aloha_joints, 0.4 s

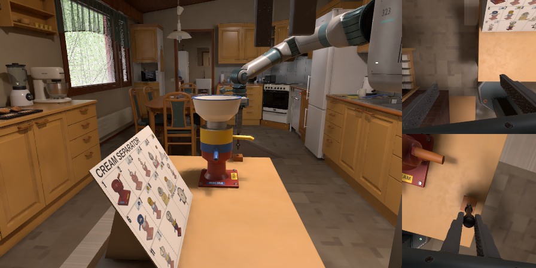R joints 64 87 -91 107 -100 65 -157, 418 -579 158, 0 0 -100, -1 -100 0, 22. L joints 104 54 -84 107 -76 105 -125, 554 319 494, 0 0 -100, 0 -100 0, 128. Torso joints 814. Base. Camera 674 667 449, -6 -97 -24, -100 6 -1
[1.823, 0.943, -1.459, 1.864, -1.333, 1.827, -2.181, 1.00, 1.118, 1.514, -1.580, 1.871, -1.747, 1.133, -2.737, 0.17, 0.814, 0.000, 0.000, 0.000]

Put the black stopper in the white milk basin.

[1.822, 0.942, -1.459, 1.863, -1.333, 1.827, -2.182, 1.00, 1.255, 1.575, -1.400, 1.969, -1.626, 1.434, -2.737, 0.10, 0.814, 0.000, 0.000, 0.000]
